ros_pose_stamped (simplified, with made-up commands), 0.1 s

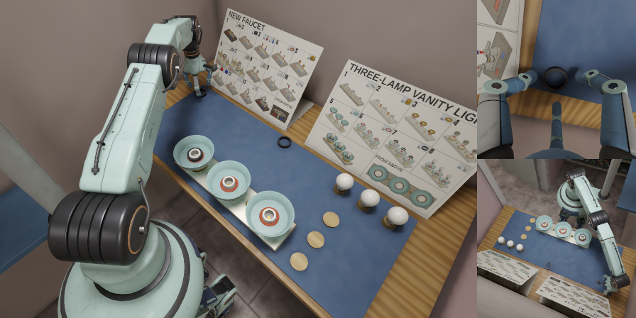R 524 452 52, -1 0 -100, -98 21 1, 68, tips 0 -43 146, 36 21 146, -36 22 146. Base. Camera 41 -279 743, 39 42 -82, 69 -72 -4
pose: {position: {x: 0.5243, y: 0.4517, z: 0.0518}, orientation: {x: 0.628, y: -0.778, z: -0.002, w: 0.007}}
gripper: {position: 0.0684}
thumb: {thumb_x: 0.0000, thumb_y: -0.0425, thumb_z: 0.1463}
index: {index_x: 0.0364, index_y: 0.0206, index_z: 0.1463}
middle: {middle_x: -0.0363, middle_y: 0.0216, middle_z: 0.1464}
base: {forward: 0.0000, left: 0.0000, turn_left: 0.000}

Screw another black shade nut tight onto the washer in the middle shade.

pose: {position: {x: 0.5261, y: 0.4533, z: 0.0464}, orientation: {x: 0.652, y: -0.758, z: -0.002, w: 0.005}}
gripper: {position: 0.0692}
index: {index_x: 0.0372, index_y: 0.0203, index_z: 0.1462}
middle: {middle_x: -0.0371, middle_y: 0.0224, middle_z: 0.1464}
base: {forward: -0.0001, left: -0.0001, turn_left: 0.000}
